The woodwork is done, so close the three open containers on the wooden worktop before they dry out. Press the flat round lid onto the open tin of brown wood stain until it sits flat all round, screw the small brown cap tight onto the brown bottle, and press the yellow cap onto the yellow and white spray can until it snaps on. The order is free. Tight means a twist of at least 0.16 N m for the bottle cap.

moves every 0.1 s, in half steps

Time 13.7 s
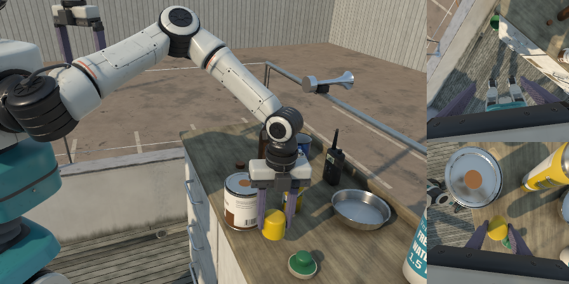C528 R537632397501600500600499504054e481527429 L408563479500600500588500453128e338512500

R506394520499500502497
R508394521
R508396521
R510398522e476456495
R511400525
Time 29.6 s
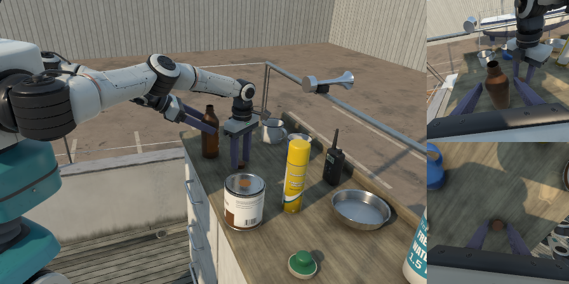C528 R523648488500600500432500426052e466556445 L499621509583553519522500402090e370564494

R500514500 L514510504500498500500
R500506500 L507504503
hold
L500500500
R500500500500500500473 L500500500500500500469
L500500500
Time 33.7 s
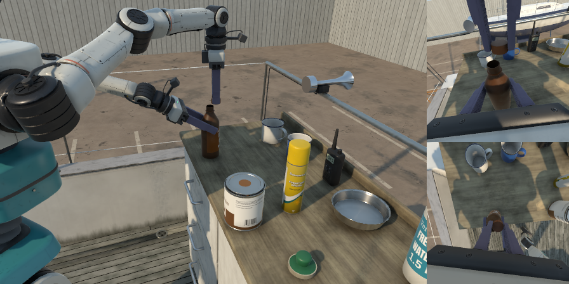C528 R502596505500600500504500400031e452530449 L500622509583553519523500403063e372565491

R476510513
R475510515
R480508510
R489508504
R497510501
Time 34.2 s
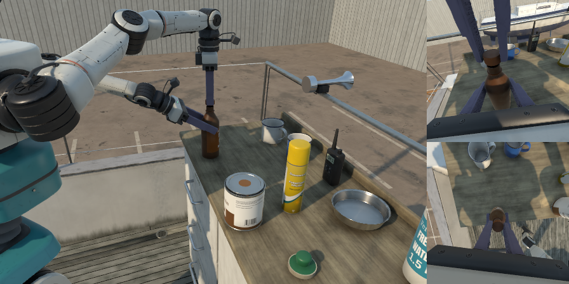C528 R497598508500600500504500400031e449531450 L500622509583553519523500403063e372565491

R500514500
R500516500
R500516500
R500520500
hold
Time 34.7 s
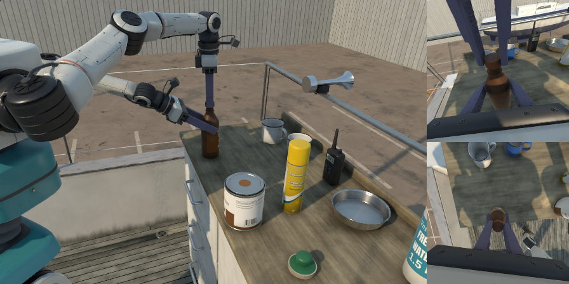C528 R497600508501600501504501400031e448531450 L500622509583553519523500403063e373565491

hold
hold
R501518498
R501514498
R501512498
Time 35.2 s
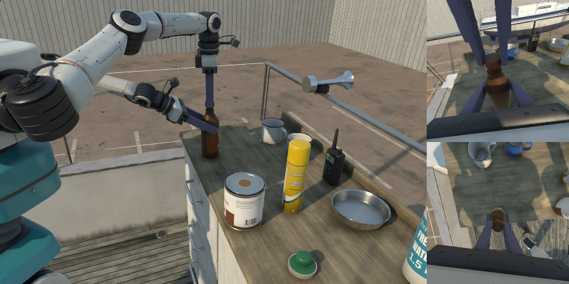C528 R497600508500600501504501400031e448531450 L500622509583553519523500403063e373565491

R501510498
hold
R501508498
hold
R500508496
R499508497
R498508499
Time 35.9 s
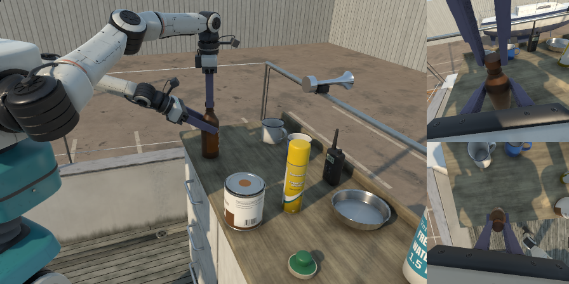C528 R497600508501600501504501400031e448531450 L500622509583553519523500403063e372565491

R499508502
R500508500
R502508501
R503508499
hold
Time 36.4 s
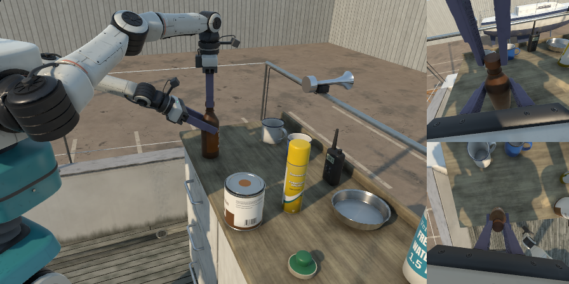C528 R497600508500600501504501400031e449531450 L500622509582553519523500403063e373565491

hold
R502508496
R501508494
hold
R498508495
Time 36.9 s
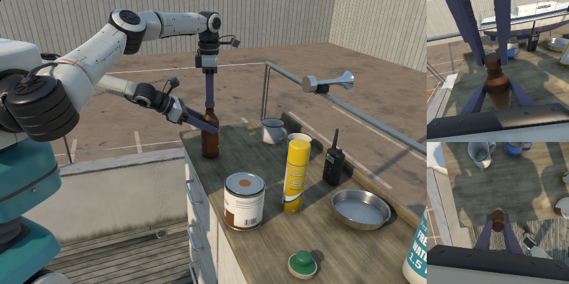C528 R497600508500600501504501400031e448531450 L500622509582553520523501403063e373565491

R497508496
R495508497
L500500500500500500500
R496508498
R496510500
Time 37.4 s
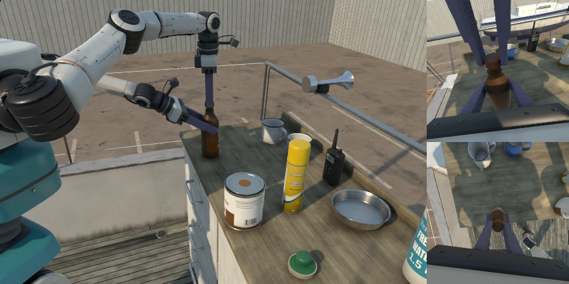C528 R496600508501600501504501400031e447531450 L500622509583553519523500403063e372565491

R495508502
R496508503
R498508504
R501508503
R500502500
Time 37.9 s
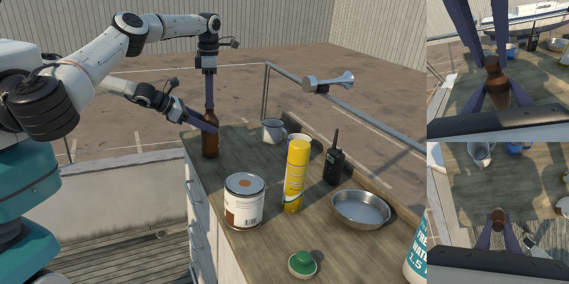C528 R496601509500600500504500400031e449532450 L500622509582553519523500403063e372565491

R498502499500500500500
R498504499
R500506500498500499500
R500508500
R500508500498500499500
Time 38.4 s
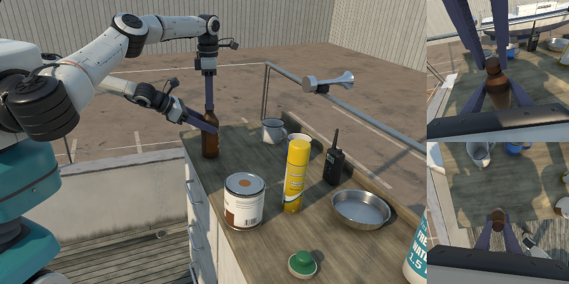C528 R496602508501600499504499400031e448533451 L500622509582553519523500403063e372565491

R503506499499500497500
hold
R503508499
hold
hold
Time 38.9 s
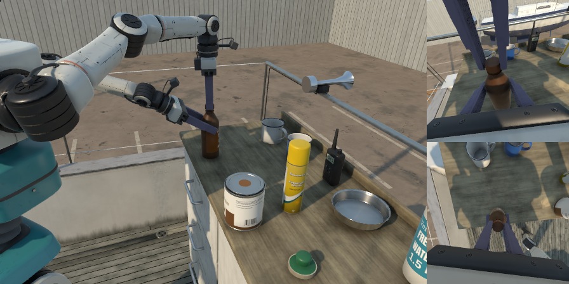C528 R496603508502600499504499400031e448533451 L500622509583553519523500403063e372565491

R501508498
hold
R500500500500500500500
hold
hold
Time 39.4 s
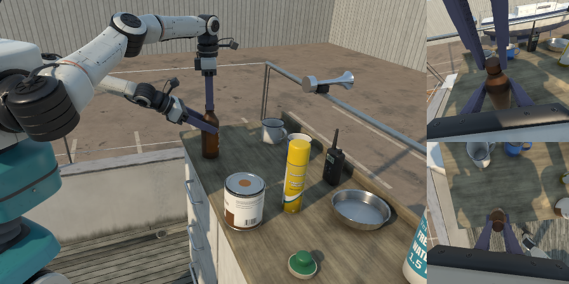C528 R497603508502600499504499400031e447532451 L500622509583553519523500403063e372565491

hold
hold
R500500500500508500500
R500502500500546500500
R500504500501586498500
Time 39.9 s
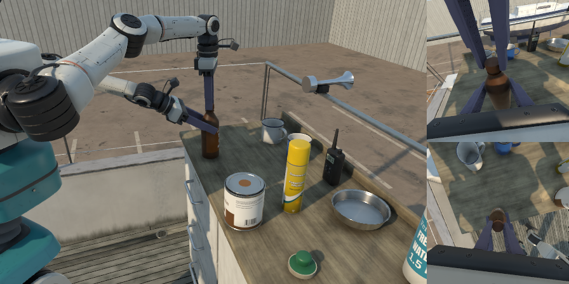C528 R497603508502600499481499402031e448533451 L500622509583553519523500403063e372565491

R500504500503604499500
R500504500503608499500
R500504500503608499500
R501504503503610499500
R501504503503610499500
